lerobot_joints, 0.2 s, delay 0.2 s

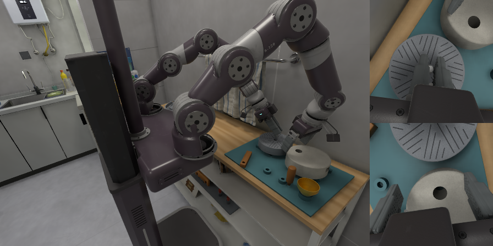R joints 23 43 2 104 -151 -39 53, 454 -283 105, 5 31 -95, 99 -17 -1, 91. L joints -33 54 -2 94 -94 -21 63, 491 -186 109, 22 -57 -79, -94 -35 0, 11. Torso joints 668. Base. Camera -171 -569 529, 43 78 -45, 85 -52 -11
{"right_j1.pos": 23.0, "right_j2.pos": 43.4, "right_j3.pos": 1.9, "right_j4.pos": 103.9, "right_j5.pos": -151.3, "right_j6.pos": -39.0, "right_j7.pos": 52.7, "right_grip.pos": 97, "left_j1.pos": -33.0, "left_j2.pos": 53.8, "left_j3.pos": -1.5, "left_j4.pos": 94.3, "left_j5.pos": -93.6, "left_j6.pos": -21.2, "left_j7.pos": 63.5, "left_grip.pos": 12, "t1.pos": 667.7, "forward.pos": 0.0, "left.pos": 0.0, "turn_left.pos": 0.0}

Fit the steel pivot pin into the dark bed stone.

{"right_j1.pos": 23.0, "right_j2.pos": 43.4, "right_j3.pos": 1.9, "right_j4.pos": 103.9, "right_j5.pos": -151.3, "right_j6.pos": -39.1, "right_j7.pos": 52.7, "right_grip.pos": 97, "left_j1.pos": -32.8, "left_j2.pos": 53.9, "left_j3.pos": -0.9, "left_j4.pos": 94.3, "left_j5.pos": -91.8, "left_j6.pos": -21.3, "left_j7.pos": 61.5, "left_grip.pos": 0, "t1.pos": 667.7, "forward.pos": -0.1, "left.pos": 0.0, "turn_left.pos": 0.0}
